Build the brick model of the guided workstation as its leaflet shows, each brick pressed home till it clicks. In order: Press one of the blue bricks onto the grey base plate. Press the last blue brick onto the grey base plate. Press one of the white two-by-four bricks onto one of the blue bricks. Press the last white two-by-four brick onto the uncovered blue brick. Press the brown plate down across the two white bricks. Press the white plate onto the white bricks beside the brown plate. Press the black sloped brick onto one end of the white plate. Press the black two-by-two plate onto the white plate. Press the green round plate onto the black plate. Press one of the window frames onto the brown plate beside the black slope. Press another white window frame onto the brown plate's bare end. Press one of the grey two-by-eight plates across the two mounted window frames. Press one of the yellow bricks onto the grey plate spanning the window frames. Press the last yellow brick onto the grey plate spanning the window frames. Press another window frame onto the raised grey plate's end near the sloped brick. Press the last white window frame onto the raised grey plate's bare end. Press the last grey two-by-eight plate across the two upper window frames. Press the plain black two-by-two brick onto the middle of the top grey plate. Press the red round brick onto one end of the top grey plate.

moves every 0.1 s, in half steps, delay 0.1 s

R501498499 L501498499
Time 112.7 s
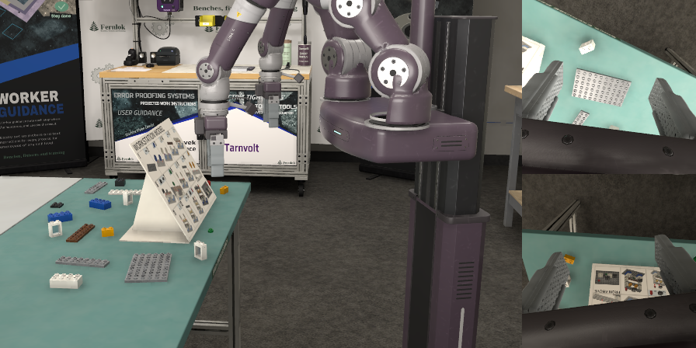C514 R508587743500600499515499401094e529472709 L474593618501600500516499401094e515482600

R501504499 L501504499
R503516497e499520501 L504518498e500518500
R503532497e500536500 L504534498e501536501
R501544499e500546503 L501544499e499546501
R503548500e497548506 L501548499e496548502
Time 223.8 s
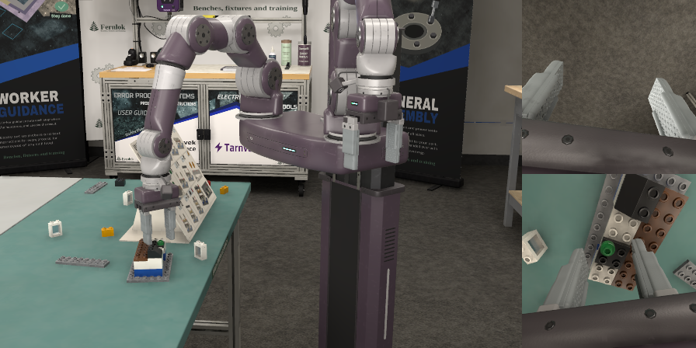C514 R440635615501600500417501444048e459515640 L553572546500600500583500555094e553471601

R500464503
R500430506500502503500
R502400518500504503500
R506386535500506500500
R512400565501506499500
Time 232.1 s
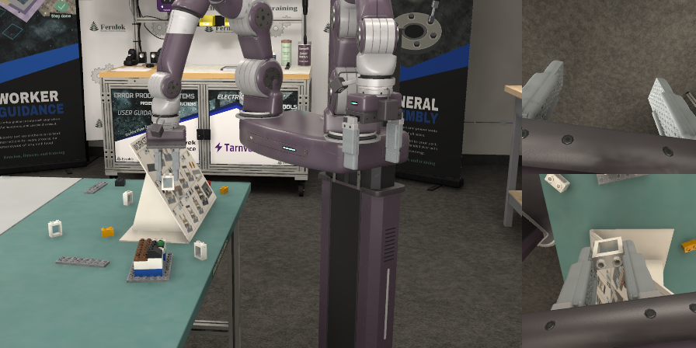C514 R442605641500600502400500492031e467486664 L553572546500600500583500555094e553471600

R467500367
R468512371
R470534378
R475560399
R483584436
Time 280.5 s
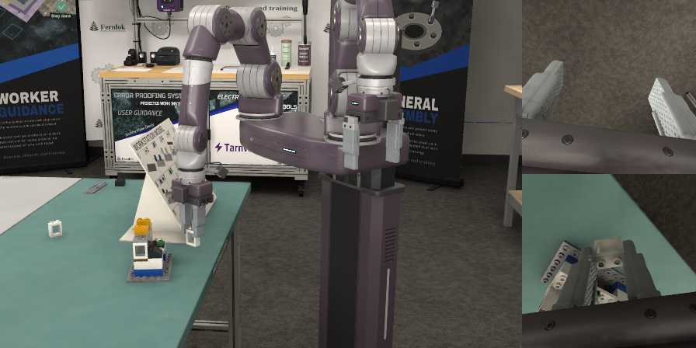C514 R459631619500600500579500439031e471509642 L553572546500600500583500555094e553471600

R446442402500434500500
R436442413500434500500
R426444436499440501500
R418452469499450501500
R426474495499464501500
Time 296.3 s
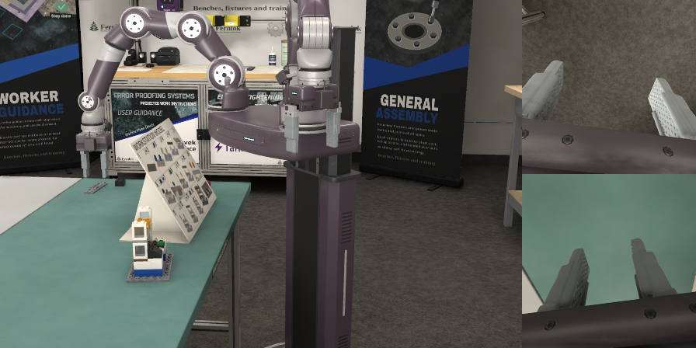C514 R374627736500600499600500492048e412510732 L528572581500600500584500555094e528471636

R470528632
R468526630503504503500
R467526632503506503500
R467524626
R467522616503504500500
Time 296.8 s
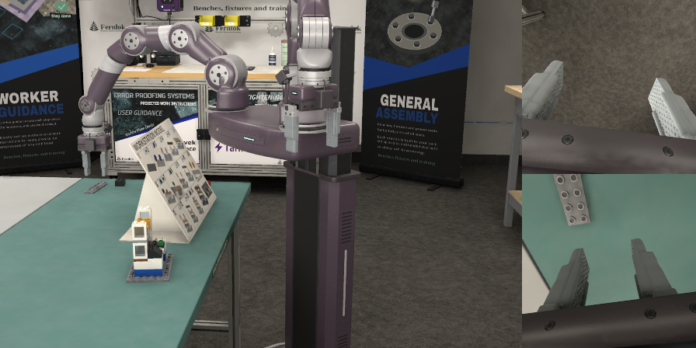C514 R365634771500600499599500488048e408523753 L528572581500600500584500555094e528471636

R472520593
R480524563503502503500
R490520534
R498508511
hold
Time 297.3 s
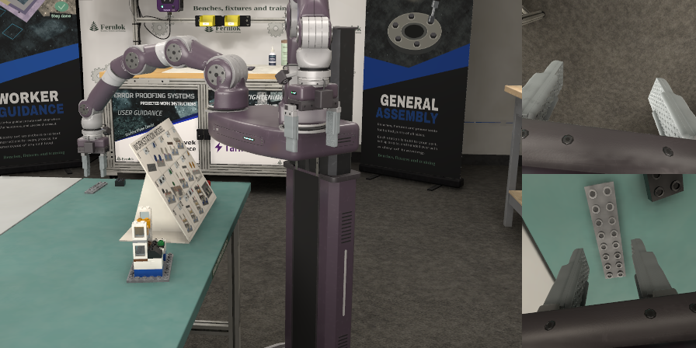C514 R359640789500600500599500486048e407538764 L528572582500600500584500555094e528471636

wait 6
R501496499
hold
hold
hold
R503524500500502500500
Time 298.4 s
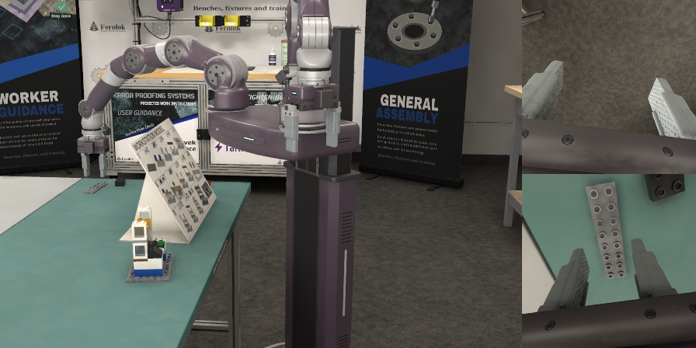C514 R359640789500600500599500486048e407538764 L528572582500600500584500555094e528471636

R504548501499504499500
R504550501
R503536500
R501520499
R501508499
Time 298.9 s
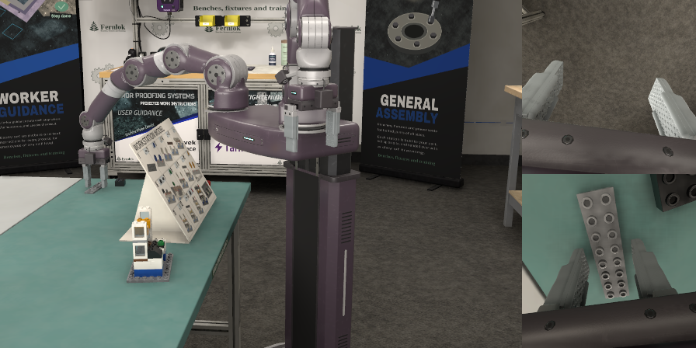C514 R359650789501600499599499485048e406548765 L528572582500600500584500555094e528471636

R501502499
hold
hold
R501498499501500501460
R501498499501502501460
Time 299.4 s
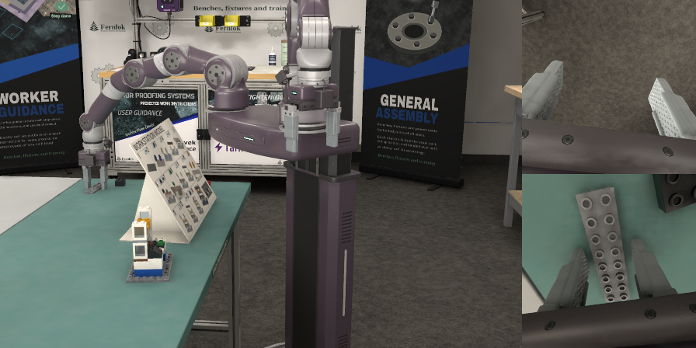C514 R359651789500600500599500485043e406549765 L528572582500600500584500555094e528471636

R503498500500500500469
hold
R501492499500500500500
R501462496
R504432487
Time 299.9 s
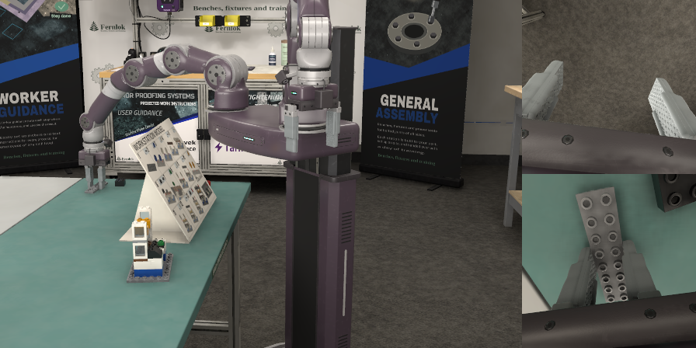C514 R359650789500600500599500484031e406548764 L528572582500600500584500555094e528471636

R512414454500498500500
R519416420
R526438391499496499500
R529462375
R530476368497496497500
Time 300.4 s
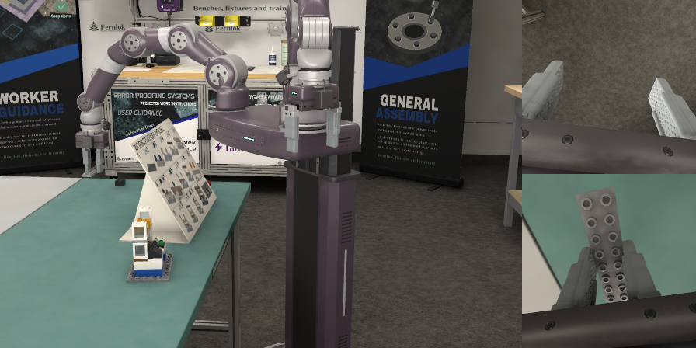C514 R363632770499600501599501486031e408525755 L528572581500600500584500555094e528471636

R530482365497496497500
R532482364499496499500
R533482365499494499500
R532482367
R530482368497496500500
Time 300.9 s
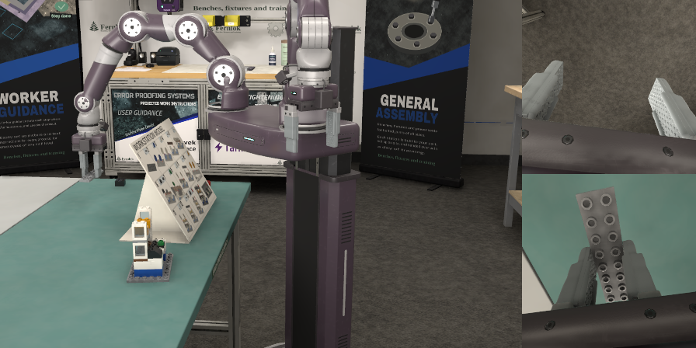C514 R371627735500600501600500490031e410513734 L528572581500600500584500554094e528471636

R530482365497494500500
R532482367497494497500
R530482368497496497500
R530482368497496500500
R532482367497494500500
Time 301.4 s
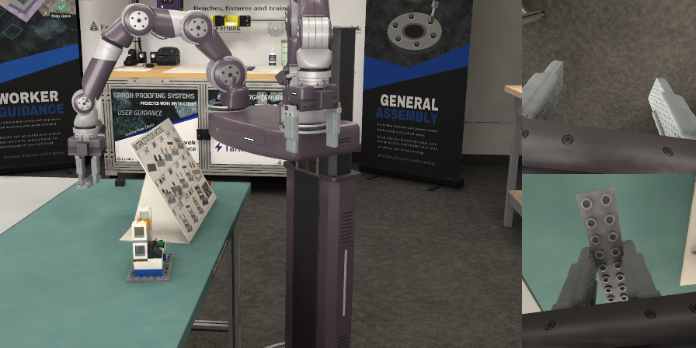C514 R378622699500600501600500494031e415508713 L528572581500600500584500554094e528471636

R532482370499494499500
R530482365499494499500
R530482365
R533482368497496500500
R538482372497494500500
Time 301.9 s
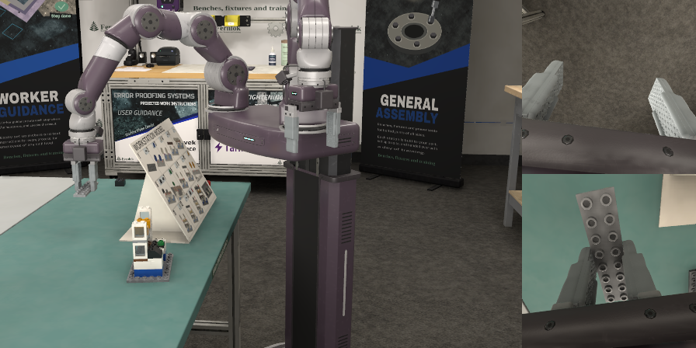C514 R386618664500600501600500499031e423508693 L528572581500600500584500554094e528471636

R549482374
R563480379499496499500
R577480391499494499500
R591480399
R605482414496496499500
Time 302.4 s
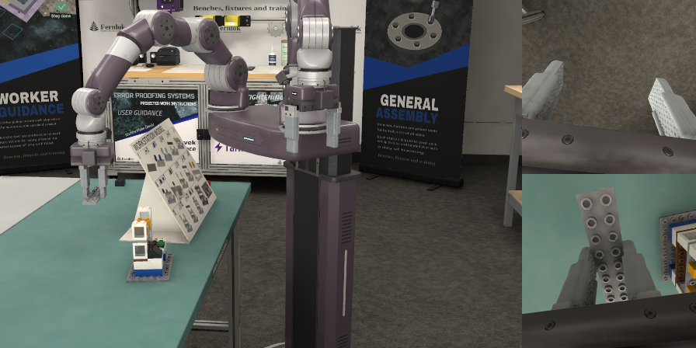C514 R401613632500600501600500503031e433512676 L528572581500600500584500555094e528471636

R611482425496496499500
R609486434499496499500
R598492440
R567510458
R543522477499498499500
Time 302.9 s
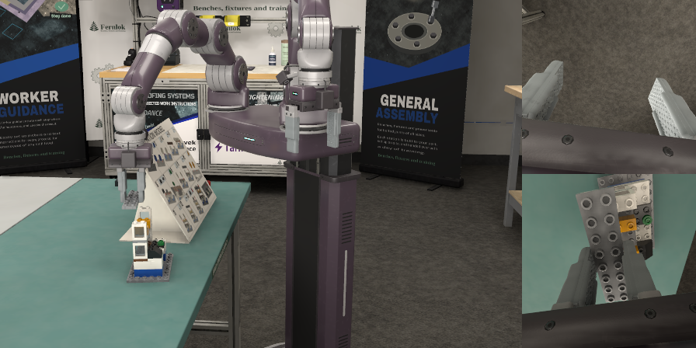C514 R428610613499600500600501506031e448512666 L528572581500600500584500555094e528471636

R519518491
hold
hold
hold
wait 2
R500498503
